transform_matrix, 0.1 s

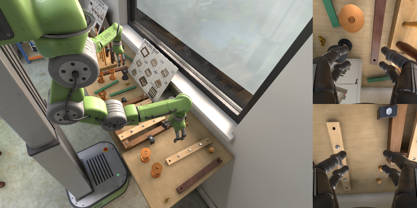R 451 -288 111, 0 0 -100, 7 100 0, 75, tips 19 -45 146, 18 46 147, -18 46 146, -18 -46 146. L 464 442 113, 0 0 -100, -1 100 0, 66, tips 18 41 147, 18 -41 147, -18 -41 147, -18 41 147. Base. Camera 36 -610 911, 42 51 -75, 83 -55 9
right matrix: -0.998 0.067 0.001 0.451 0.067 0.998 -0.005 -0.288 -0.002 -0.005 -1.000 0.111; gripper: 0.075; thumb: 0.019 -0.045 0.146; index: 0.018 0.046 0.147; middle: -0.018 0.046 0.146; ring: -0.018 -0.046 0.146
left matrix: -1.000 -0.007 0.000 0.464 -0.007 1.000 0.001 0.442 0.000 0.001 -1.000 0.113; gripper: 0.066; thumb: 0.018 0.041 0.147; index: 0.018 -0.041 0.147; middle: -0.018 -0.041 0.147; ring: -0.018 0.041 0.147
base: 0.000 0.000 0.000

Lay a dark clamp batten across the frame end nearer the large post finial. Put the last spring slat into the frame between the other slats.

right matrix: -0.998 0.067 0.005 0.450 0.067 0.998 -0.001 -0.295 -0.005 -0.001 -1.000 0.111; gripper: 0.076; thumb: 0.019 -0.046 0.146
left matrix: -1.000 -0.007 0.001 0.467 -0.007 1.000 0.001 0.450 -0.001 0.001 -1.000 0.104
